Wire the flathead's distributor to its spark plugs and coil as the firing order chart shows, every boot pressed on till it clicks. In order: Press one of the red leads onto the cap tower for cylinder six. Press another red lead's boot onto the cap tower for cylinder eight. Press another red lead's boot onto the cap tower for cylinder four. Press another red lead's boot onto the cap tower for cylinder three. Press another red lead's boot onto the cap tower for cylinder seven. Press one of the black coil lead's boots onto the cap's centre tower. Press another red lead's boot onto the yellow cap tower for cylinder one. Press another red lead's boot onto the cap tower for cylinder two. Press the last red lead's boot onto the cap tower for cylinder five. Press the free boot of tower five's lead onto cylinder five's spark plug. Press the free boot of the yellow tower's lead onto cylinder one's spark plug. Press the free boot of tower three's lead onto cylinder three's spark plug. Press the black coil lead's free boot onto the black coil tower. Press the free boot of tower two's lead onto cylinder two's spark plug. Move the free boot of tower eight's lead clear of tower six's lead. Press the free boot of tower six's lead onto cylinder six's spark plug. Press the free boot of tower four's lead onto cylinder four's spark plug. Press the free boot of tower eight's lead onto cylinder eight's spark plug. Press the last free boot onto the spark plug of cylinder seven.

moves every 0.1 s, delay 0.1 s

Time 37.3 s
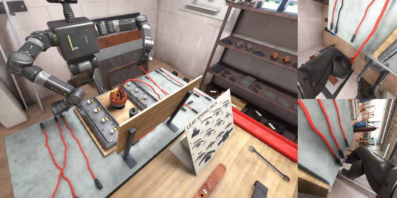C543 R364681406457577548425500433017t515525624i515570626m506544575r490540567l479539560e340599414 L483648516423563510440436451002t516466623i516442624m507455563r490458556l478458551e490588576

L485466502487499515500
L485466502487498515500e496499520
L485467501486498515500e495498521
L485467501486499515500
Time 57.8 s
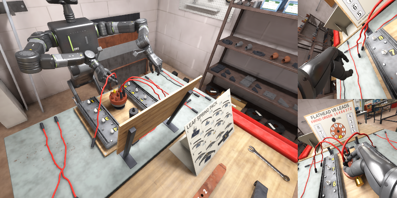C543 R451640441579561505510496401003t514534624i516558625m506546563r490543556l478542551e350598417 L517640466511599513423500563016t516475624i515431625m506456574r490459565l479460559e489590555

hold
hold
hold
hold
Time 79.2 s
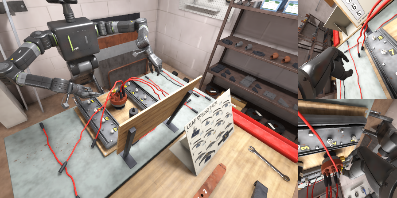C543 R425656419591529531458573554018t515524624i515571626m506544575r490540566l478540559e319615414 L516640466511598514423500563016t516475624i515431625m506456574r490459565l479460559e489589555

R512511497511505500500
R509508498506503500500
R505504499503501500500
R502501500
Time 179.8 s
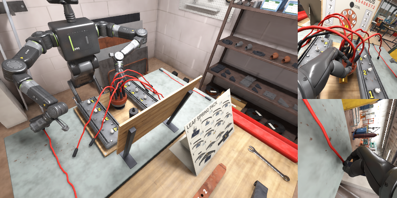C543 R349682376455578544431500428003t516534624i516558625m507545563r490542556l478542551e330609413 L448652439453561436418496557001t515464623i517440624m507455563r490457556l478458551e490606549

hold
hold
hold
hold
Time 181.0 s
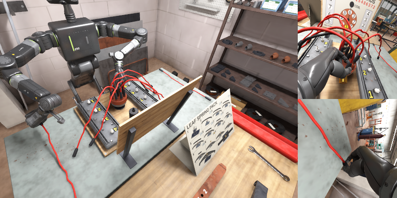C543 R349669379466583545435514425003t516534624i516558625m507545563r490542556l478542551e314599413 L447652439453561436418496557005t514466623i516437624m507455563r490457556l478458551e490606549

R500447513506497481500 L505493509t501502500i500498500
R499446513506497481500 L512487517501499500500t501503500i501497500
R499446514505496482500 L521486527504497500500t501507500i500495500m500501505r500500503l501502503
R500445514505496482500 L527490536509496500500t500507501i499496501m500502507r500501503l501503504e504475533
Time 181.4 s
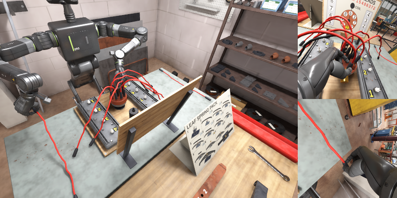C543 R350647384486585551446537424003t516534624i516558625m507545563r490542556l478542551e299593417 L450649443453562437417495556009t515469623i517434624m507455563r490457556l478458551e491602556

R500446513506496481500 L531497540513494500500i498499501m500501509r500502507l500501504e502474533
R500447512506496481500 L532502541516492499500i499500501r500501503l500501502e501477530
R499448512506496482500e490493505 L532506540517491499500l500500502e499481527
R499449513506496482500e487493508 L532507541518491500500m500500502r500500502e498484526
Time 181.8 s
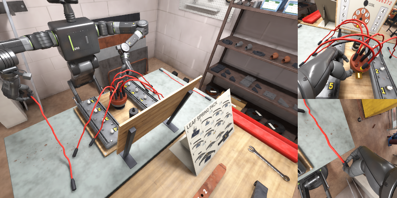C543 R351625390506582557463555425003t516534624i516558625m507545563r490542556l478542551e291589421 L463649459460573445412486546016t514475624i515431626m507457572r490459561l478460555e492593569

R500448513505496481500e488490508 L533507541518492500500l500500502e497488526
R501446513505496481500e490487508 L534505541518492499500e496490522
R502451514505497482500e493490506 L533507541518492499500r500500502l500500502e496493519
R505453515504497481500e493493506 L533507541518491499500r500500502
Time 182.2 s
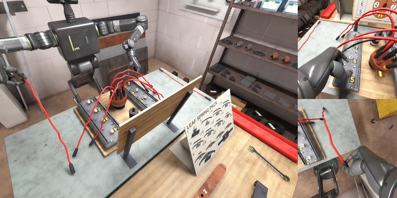C543 R351604395523574564484567428003t516534624i516558625m507545563r490542556l478542551e287585424 L477652477466585460408476530016t514475624i515431626m507457574r490459563l478460557e490589579

R515464519500498481500 L533507540518491499500
R526478522496499482500 L533507540518491499500r500501502l501500501
R537498524491501485500 L534507540518491500500
R543515524488503488500 L534508541519491500500e498497507
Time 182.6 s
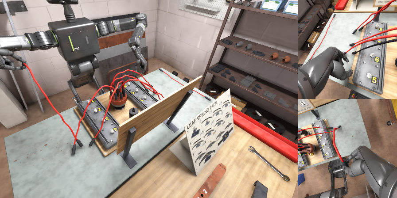C543 R359591403540567563503568426003t517534624i516558625m507545563r490542556l478542551e283586426 L490655494470593478405472511016t514475624i515431626m507457574r490460566l478460559e489589586

R544525524487505491500 L534508540518492499500l500501501e498496506
R545528523487506492500 L534507540518492499500
R544529522486506493500 L534507539518491499500
R544529521486505493500 L533507539518491499500e501506501
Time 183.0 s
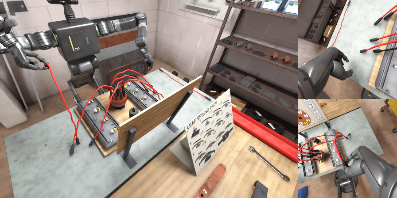C543 R378601412552571547505552415003t517534624i516558625m507545563r490542556l478542551e282589426 L504659512471596499405471492016t514475624i515431626m507457574r490460567l479461560e488588588

R545531522486505493500 L534508540518491499500e502508497
R545530523486505492500 L534509540518491499500e502506496
R545530523486505492500 L534509539518492499500e502502493
R544530523486505493500e540493483 L533508539518492499500e502501490
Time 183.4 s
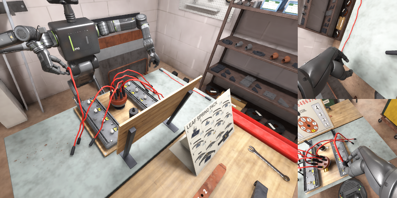C543 R397613420562573529504534406003t517534624i516558625m507545563r490542556l478542551e291587421 L518663529470594519407476473016t514475624i515431626m507457574r490460567l478461560e489591587

R544530522486505493500e550494482 L533508539518491499500
R544529522486505492500t502535482r499501500e559499482 L533508539518491499500e503510487
R544531523486505492500e571506485 L533510538518492499500
R543530521486505492500e575519489 L530514535518492499500
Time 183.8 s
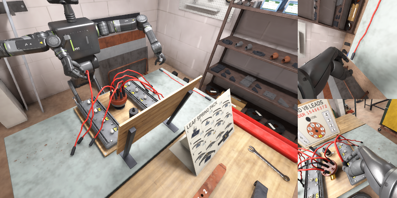C543 R416626429571570510499515401003t517534624i516559625m507545563r490542556l478542551e315587414 L532666546467586538411485457016t514475624i515431626m507457574r490460567l478461560e490594582

R540527515487505493500e566533494 L523521526517492498500
R534525508489504493500e553543499 L515528516516493498500
R524521504492503495500e536539502 L506527506511495499500
R515517501495502497500e522533503 L501522500506498499500e500522482
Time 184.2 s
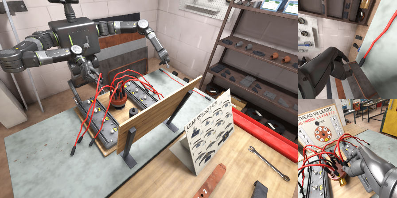C543 R432637434577564494494498400002t516534624i516559625m507545563r489543556l478542551e338602413 L541676557462575554417498445016t514475624i515431626m507457574r490460567l478461560e492601568

R508509501e511522503 L499512499502499499500e500515493
R503504501499501499500e505515502 L498505500e500509498
hold
hold
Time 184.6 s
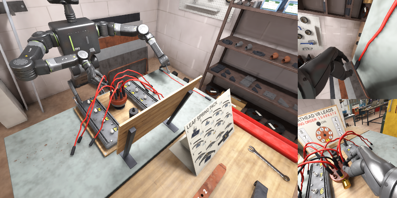C543 R436641434578562491492495400002t516535624i516559625m507545563r489543556l478542551e341608414 L541681556462574555418500443016t514475624i515431626m507457574r490460567l478461560e492605567

L499499500
hold
hold
hold
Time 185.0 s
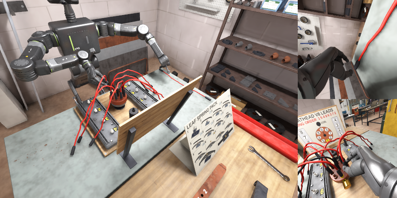C543 R436641434578562491492495400002t516535624i516559625m507545563r489543556l478542551e341608414 L541681556462574555417500443016t514475624i515431626m507457574r490460567l478461560e492605567

hold
hold
R497499499 L498498499
hold
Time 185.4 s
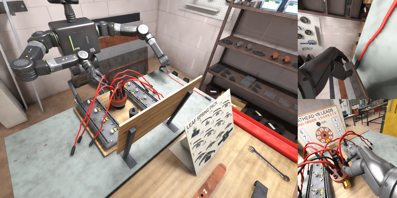C543 R436641434578562491492495400002t516535624i516559625m507545563r489543556l478542551e341608414 L541681556462574555417500444016t514475624i515431626m507457574r490460567l478461560e492605567

hold
hold
hold
hold
hold
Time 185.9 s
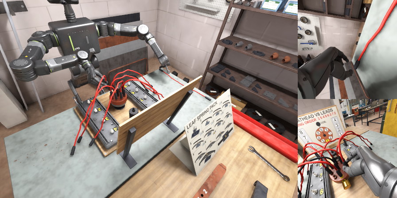C543 R436641434578562491492495400002t516535624i516559625m507545563r489543556l478542551e340608414 L541681556462574555417500444016t514475624i515431626m507457574r490460567l478461560e492605567

hold
hold
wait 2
Rt502534483i507467482
hold
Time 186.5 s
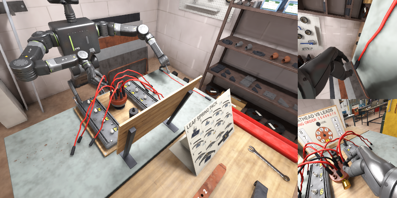C543 R436641434578562491492495400002t516535624i516559625m507545563r489543556l478542551e340608414 L541681556462574555417500444016t514475624i515431626m507457574r490460567l478461560e492605567

hold
hold
hold
hold
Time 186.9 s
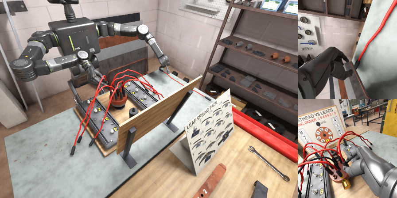C543 R436641434578562491492495400002t515535624i516559625m507545563r489543556l478542551e340608414 L541681556462574555417500444016t514475624i515431626m507457574r490460567l478461560e492605567

hold
hold
hold
hold
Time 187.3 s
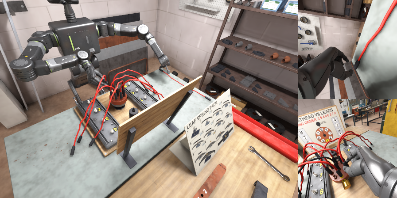C543 R436641434578562491492495400002t514535623i516559625m507545563r489543556l478542551e340608414 L541681556462574555417500444016t514475624i515431626m507457574r490460567l478461560e492605567

hold
hold
hold
hold
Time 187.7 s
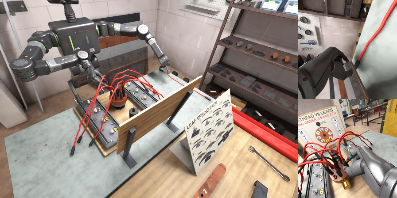C543 R436641434578562491492495400002t514535623i516559625m507545563r489543556l478542551e340608414 L541681556462574555417500444016t514475624i515431626m507457574r490460567l478461560e492605567

hold
hold
hold
hold
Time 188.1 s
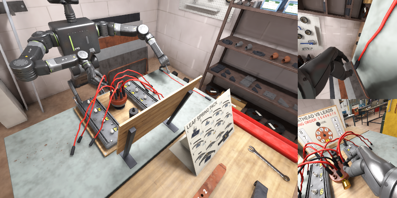C543 R436641434578562491492495400002t514535623i516559625m507545563r489543556l478542551e340608414 L541681556462574555417500444016t514475624i515431626m507457574r490460567l478461560e492605567

hold
hold
Rt505534483
hold
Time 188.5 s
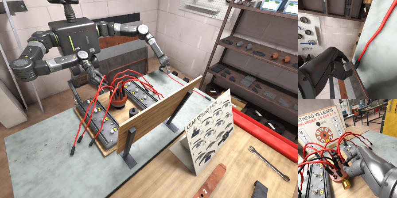C543 R436641434578562491492495400002t514535623i516559625m507545563r489543556l478542551e340608414 L541681556462574555417500444016t514475624i515431626m507457574r490460567l478461560e492605567

hold
hold
hold
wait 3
R505502497e502509501 L499504501501497500500
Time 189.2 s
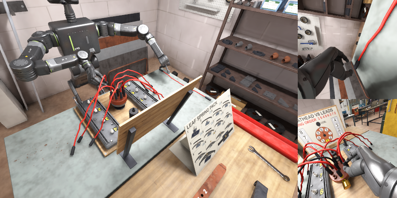C543 R436641434578562491492495400002t514535623i516559625m507545563r489543556l478542551e340608414 L541681556462574555417500444016t514475624i515431626m507457574r490460567l478461560e492605567

R511505494500500499500e503518502 L500511501502494501500
R514507492e505523504 L500515501502493501500
R513507492500500499500e504521504 L500514500501496501500
R508506495e502514503 L499512500
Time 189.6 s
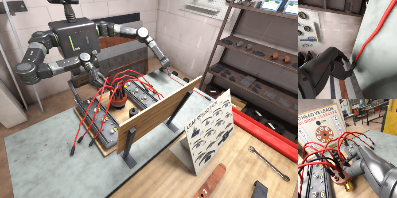C543 R441644431578562491492496400002t514535623i516559625m507545563r489543556l478542551e342616415 L541686556456572554422500437016t514475624i515431626m507457574r490460567l478461560e491611561

R502506498 L499510501t501498500i500504499
R498506500500500499500 L499506500t501496500i500505499
R498508501 Li500506500
R498509501t506534483 Lt500496500
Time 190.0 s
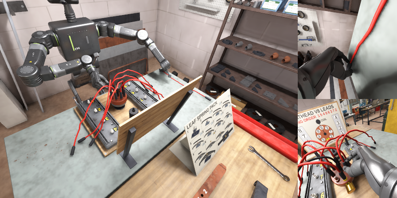C543 R442647430579561491492496400002t514535623i516559625m507545563r489543556l478542551e342619416 L541690556456572554422500437011t515472624i515435625m507457574r490460567l478461560e491613559

R498509501 Lt500497500i500504500
R498509501 Lt500497500i501505500
R498509501 Lt500497500i501505500
R498508501e499509502 Lt500497500i501505500
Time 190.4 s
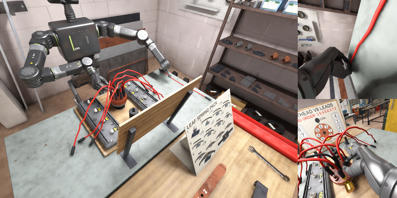C543 R442651431579561491492496400002t516535624i516559625m507545563r489543556l478542551e341622417 L541690556456572554422500437006t515469624i516440626m507457574r490460567l478461560e491613559

L499497500t500495499i500506498r500499499l500500499
L499491500t502481494i503519492m500500498r500500498l501499498
L499484501t504468486i506530484m500500497r500500497l501500497
L498481501t504464482i507533481m500500497r500500497l501499497
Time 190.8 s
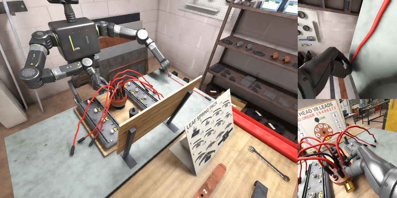C543 R442651430579560491492496400002t516535624i516559625m507545563r489543556l478542551e341623417 L541687557456572554422500437003t515468624i516443625m507457572r490460565l479461558e491611560

L498483500t504464482i507533481m500500497r500500497
L499489500t504465483m500500497r500500497l501500498
L499494500i507534481m500500497r500500497l500500498
L499497500m500500497r500500497l500500498
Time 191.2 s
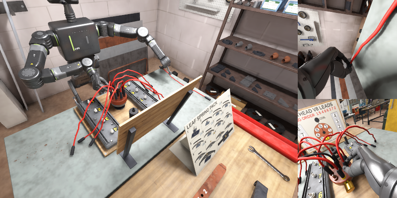C543 R442651430579560491492496400002t516535624i516559625m507545563r489543556l478542551e341623417 L541682557456572554422500437002t515467624i516442625m507457569r491460561l479460555e492608562

hold
Lm500500497r500499497l500499498
hold
hold
R499505501 Lm500499498r499499499l500499498
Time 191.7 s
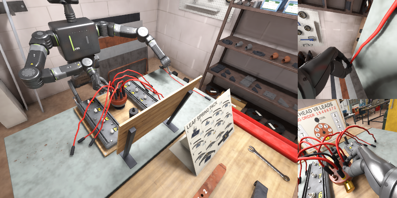C543 R442651430579560491492496400002t516535624i516559625m507545563r489543556l478542551e341623417 L541682557456572554422500437002t515467624i516442625m507457565r491459558l479459553e492608562

R499507502
R499510502
R498514502e500511503 Lm500499499r500499499
R498514502e499512503
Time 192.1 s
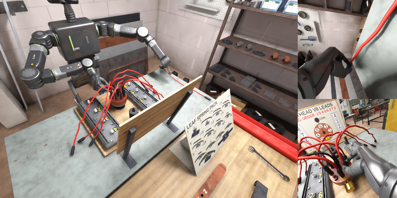C543 R442652431580560491492495400002t517535623i516559625m507545563r489543556l478542551e341625417 L541682557456572554422500437003t515467624i516442625m507455563r490458557l478458551e492608562

R499512502
hold
hold
R500506502e501505502
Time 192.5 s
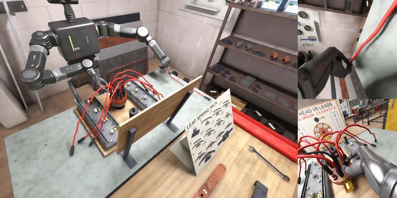C543 R442653430580559490492495400002t518535623i516559625m507545563r489543556l478542551e341626418 L541682557456572554422500437003t515467624i516442625m507455563r490458556l478458551e492609562

R500500501e500505502
R500497501
R499496501
R499496501
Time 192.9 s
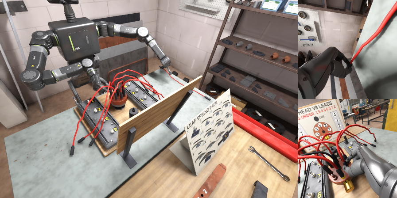C543 R442652430579561491492496400002t516535623i516559625m507545563r489543556l478542551e341627418 L541682556456572554422500437003t515467624i516442625m507455563r490458556l478458551e492608562

hold
hold
hold
hold
hold
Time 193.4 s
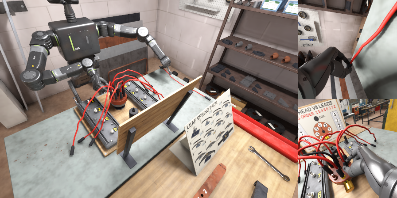C543 R442652430579561491492496400002t516535623i516559625m507545563r489543556l478542551e341627418 L541682557456572554422500437003t515467624i516442625m507455563r490458556l478458551e492608563

hold
hold
R498498501t504526489i505474488 L497493500497499500500
R498499501t501509497i501491497 L496485499493500501500
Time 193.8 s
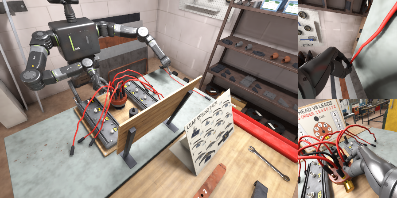C543 R442652430579561491492496400002t515535623i516559625m507545563r489543556l478542551e341627418 L541682556456572554422500437003t515467624i516442625m507455563r490458556l478458551e492608563

R498500501t500499500i500501500 L494474499488500503500
Rt500499500i500501500 L492466499484500504500
Rt500498500i500501500 L491461499481500505500t506465483r500499499
R497499500t500498500i500501500 L491460498480500505500
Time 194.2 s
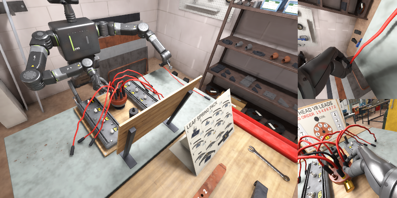C543 R442652431579561491492496400006t515533624i515563626m507545563r489543556l478542551e341627418 L539672555453579539423485439003t515467624i516442625m507455563r490458556l478458551e491599578

R490493501t500494500i500504499m500500502r500499501l500499501e499500501 L492462498480500505500e493485535
R481487500500500501500t500496500i500503499r500498503e487492495 L492461498480500505500e492487532
R471483495500499506500t500493501i500506500m500497504r501497504l501498505e478482491 L491461498480501505500
R465482489500498510500i500504501m500499504r500499506l501499504e472477491 L491460498480501505500
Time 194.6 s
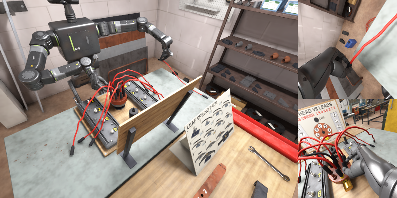C543 R437649431578562491492496400012t515529624i515566625m507545565r490541558l478541552e335623416 L536656553448584516424463447003t516467624i516442625m507455563r490457556l478458551e488594592

R465487484500497515500m499500506r500500504e471477492 L491462498480500505500
R468492480500496518500m499500506r500500502l501499503e472476494 L492462498480500505500
R471494478500496518500m500500502r500500502e474477496 L492463498481500505500
R471493478500496518500m500500502r500500502l500499503e476478498 L492462498480500505500
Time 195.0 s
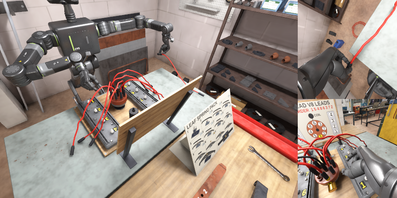C543 R423645424563578494498494400017t515524625i515570626m506543572r490540563l479539557e323614413 L533640552442581492427444461003t516467624i516442625m507455563r490457556l478458551e484593601

R470494478500497519500m500500502r500500502l500500502e480480499 L492463498480501505500
R470494478500497519500m500500502r500500502e482482500 L492463498480501505500
R470495478500496519500m500500502e483484501 L491463498480500505500
R470495478499496519500l500500501e483485501 L491463497480500505500
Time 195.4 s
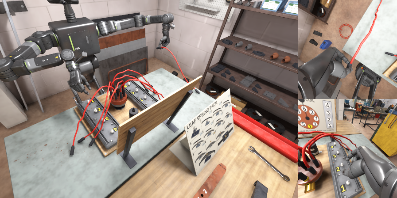C543 R410643415540591497505495400017t515524625i515570626m506543573r490540565l479539559e315606413 L529625550437572471431431480003t516467624i516442625m507455563r490457556l478458551e482594606

R471495478499496519500 L492464497480500505500
R471495478500497519500 L492463497480501505500
R471496478500497519500 L492464497480501505500
R471496478500496518500 L491464497480500505500
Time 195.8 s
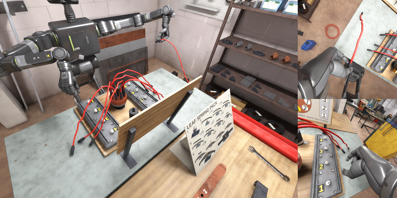C543 R398642406515599498511496401017t515524625i515570626m506543574r490540566l478539560e310602414 L526610548432556453436423501003t518466624i516442625m507455563r490457556l478458551e480594609

R471496478499496518500 L491464497480500505500t502466483
R472496480499497518500 L491464496481501505500
R478497484500498514500 L491464496480501505500
R485498488500498509500 L491466495480500505500
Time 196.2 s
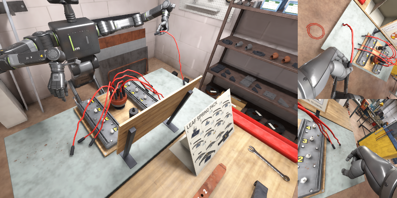C543 R385640397489599497517499401017t515524625i515570626m506543574r490540566l478539560e307599415 L523594546429536440441422523002t519466624i516442625m507455563r490457556l478458551e479595611

R492499493500499505500e499496500 L490466493480500504500
Re500496500 L486468489480500503500t500467484i508536480e494505509
L479475479482498500500
L471485468485497496500
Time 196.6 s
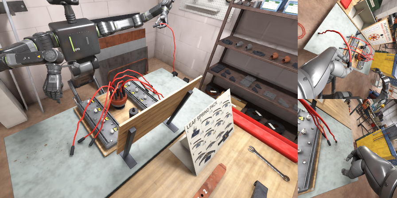C543 R382640395483598497518500402017t515524625i515570626m506543574r490540566l478539560e307598415 L518580542427514433445430545002t519465623i516441626m507455563r490457556l478458551e477597615

R498502500 L467505461493495492500
L467517458499494489500
L468525458503493488500t499468484i508536479
L468528458505494487500
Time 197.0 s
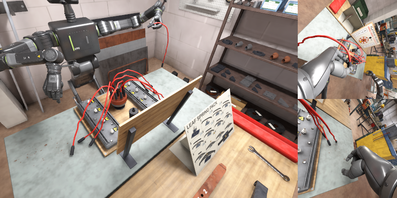C543 R382640395483599497518500402017t515524625i515570626m506543574r490540566l478539560e307598415 L506583526434516427434441546002t518465623i516441626m507455563r490457556l478458551e472602621

L468529457506494487500
L468529457506493487500
L468529457505493487500
L468528458505493487500
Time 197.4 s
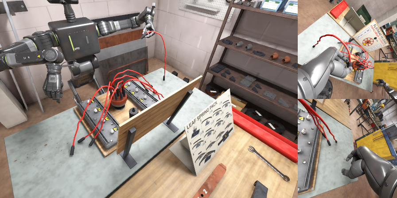C543 R382640395483599497518500402017t515524625i515570626m506543574r490540566l478539560e307598415 L493595509445532423421450535002t517465623i516441626m507455563r490457556l478458551e473601620

L468528458505493487500
L468528458505493487500
L468527458505494488500e522482462
L468527458505494488500e524476452
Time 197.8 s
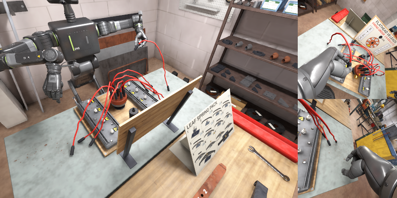C543 R382640395483599497518500402017t515524625i515570626m506543574r490540566l478539560e307598415 L481608491459547421410463525002t516465623i516441626m507455563r490457556l478458551e481596609

L469527458505493487500
L469528458505493487500
L468527458505493488500
L468527458505493488500
